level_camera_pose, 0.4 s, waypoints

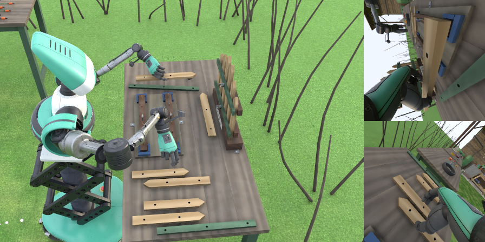R -18 1296 1070, 1 100 1, 37 0 -93, 54, tips 15 12 125, 23 81 126, 7 81 125, -10 40 66, -22 39 59. L -67 1297 1675, 79 60 10, -12 0 99, 22, tips 14 -21 124, 15 -73 126, 6 -45 63, -10 -43 56, -22 -42 51. Base. Camera 1405, 2 70 71, 100 -2 0
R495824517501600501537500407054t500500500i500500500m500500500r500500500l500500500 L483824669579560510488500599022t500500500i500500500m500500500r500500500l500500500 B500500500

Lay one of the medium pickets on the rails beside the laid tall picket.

R504824501501600500510500400054l500500499 L484824632579560509489500599008t501486497i502514497r500501501
